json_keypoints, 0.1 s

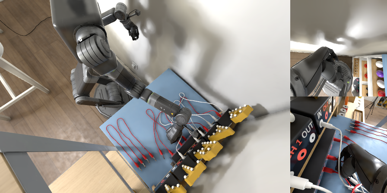R 311 -615 15, 33 -28 -90, -92 -32 -24, 0, tips 17 41 105, 19 51 108, 6 45 63, -10 43 56, -22 42 51. L 260 117 110, 3 -64 -77, -54 -66 53, 8, tips 18 -31 106, 18 -63 108, 7 -44 74, -10 -41 66, -21 -39 60. Base. Camera 77 -608 940, 13 33 -94, 95 -30 3
{"right": {"points": [271.6, -580.9, 123.5, 320.5, -611.5, 17.8, 302.1, -617.9, 13.1], "thumb": [16.9, 41.1, 105.4], "index": [19.2, 51.5, 107.5], "middle": [6.4, 44.7, 62.6], "ring": [-10.1, 43.0, 55.8], "little": [-21.9, 41.9, 50.9]}, "left": {"points": [256.6, 193.5, 201.9, 252.6, 107.6, 117.1, 267.6, 125.8, 102.5], "thumb": [17.5, -30.7, 106.3], "index": [18.2, -63.0, 108.2], "middle": [6.5, -43.7, 73.7], "ring": [-9.8, -40.6, 65.9], "little": [-21.3, -38.8, 59.5]}, "base": [0.0, 0.0, 0.000]}

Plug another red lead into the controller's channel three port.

{"right": {"points": [278.6, -592.5, 125.9, 328.3, -624.0, 20.8, 310.0, -630.7, 16.1], "thumb": [21.1, 61.3, 90.7], "index": [24.7, 30.6, 90.7], "middle": [6.4, 44.8, 62.5], "ring": [-10.3, 43.3, 55.7], "little": [-21.4, 41.7, 51.3]}, "left": {"points": [256.7, 192.5, 202.1, 252.7, 106.8, 117.1, 267.7, 125.1, 102.5], "thumb": [18.0, -30.7, 106.1], "index": [18.2, -63.7, 108.2], "middle": [6.5, -43.0, 73.7], "ring": [-9.9, -40.3, 65.2], "little": [-21.1, -38.8, 59.7]}}
